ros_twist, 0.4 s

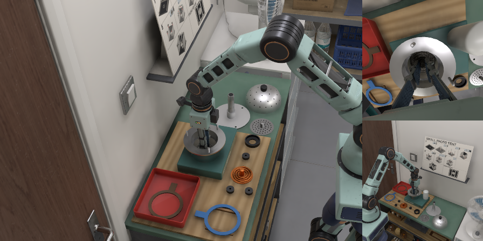R 526 -108 940, 0 0 -100, -11 -99 0, 15. Base. Camera 257 1007 2188, 21 -68 -70, -97 -22 -8

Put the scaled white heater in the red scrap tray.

twist: {linear: {x: 0.000, y: 0.000, z: 0.070}, angular: {x: 0.00, y: 0.00, z: 0.00}}
gripper: {position: 0.000}
cmd_vel: {linear: {x: 0.000, y: 0.000}, angular: {z: 0.000}}
